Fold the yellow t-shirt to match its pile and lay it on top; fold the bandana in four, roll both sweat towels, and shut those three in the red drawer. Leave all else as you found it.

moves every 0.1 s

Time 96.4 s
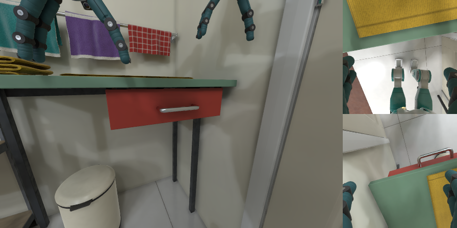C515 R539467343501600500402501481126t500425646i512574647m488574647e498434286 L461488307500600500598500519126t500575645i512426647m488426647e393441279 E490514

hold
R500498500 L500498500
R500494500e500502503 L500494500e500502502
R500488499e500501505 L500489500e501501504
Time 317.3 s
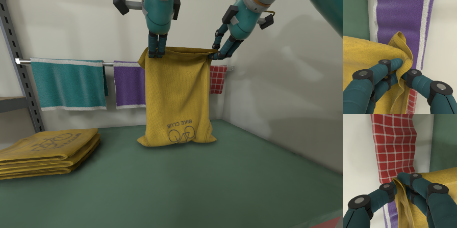C516 R538478359479547586511588454000t500495645i512504647m488506647e599503288 L488478347478547585488412546000t500507646i512496648m488497647e454413253 E490515

R501500508 L501500507 B492502500
R501500509 L502500509 B491503500
R500499509 L501499510 B490503500
R500499512 L500500512 B488503500
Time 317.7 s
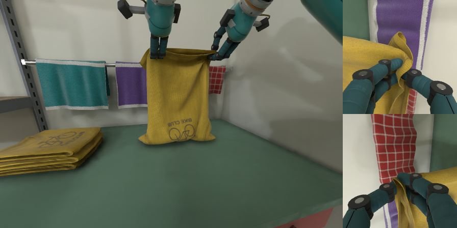C516 R539478363479547586511588454000t500495645i512504647m488506647e599502289 L488478351478547585488412546000t500507646i512496648m488497647e454415255 E490515

R501500514 L501500513 B487503500
R502499513 L502499514 B486503500
R502500514 L501500515 B486504500
R501500515 L501501515 B485504501
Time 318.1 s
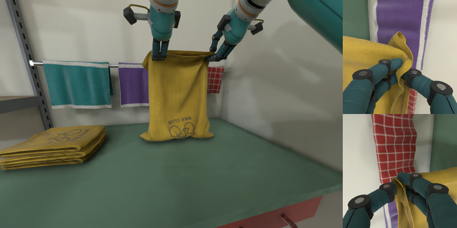C516 R539478369479547586511588454000t500495645i512504647m488506647e597501290 L489478357478547585488412546000t500507646i512496648m488497647e455419258 E490515

R500500516 L501500516 B484504501
R501499516e493499503 L501500516 B484504500
R502499515 L502499515 B485504500
R502500516 L501500515 B485504500
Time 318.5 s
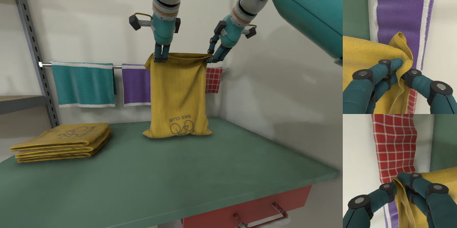C515 R540478376479547586511588454000t500495645i512504647m488506647e595500291 L489478364478547585488412546000t500507646i512496648m488497647e457423262 E490515

R501501516 L501501516 B485504500
R501499515 L501501515 B485504500
R501499513 L502499513 B486503500
R501500512 L501500512 B487503500
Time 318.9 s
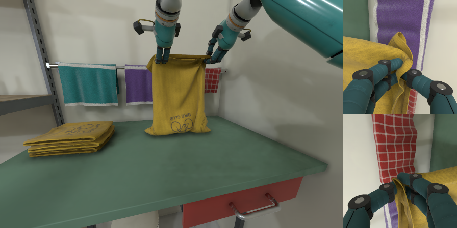C515 R540478383479547586511588454000t500495645i512504647m488506647e593498292 L489478370478547585488412546000t500507646i512496648m488497647e459428265 E490515

R501500512 L501500512 B489503500
R501500511 L500501512 B490503500
R500500510 L500500510 B491502500
R500500508 L501500507 B493502500
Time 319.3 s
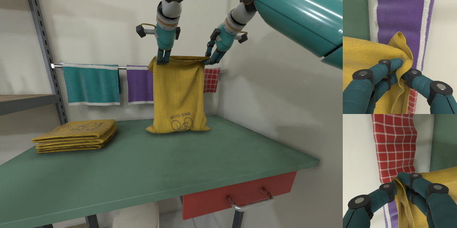C516 R540478388479547586511588454000t500495645i512504647m488506647e592496293 L490478375478547585488412546000t500507646i512496648m488497647e460432267 E490515

R501499505 L501500505 B494502500
R501501504 L500501505 B496501500
R500501503 B498500500
hold
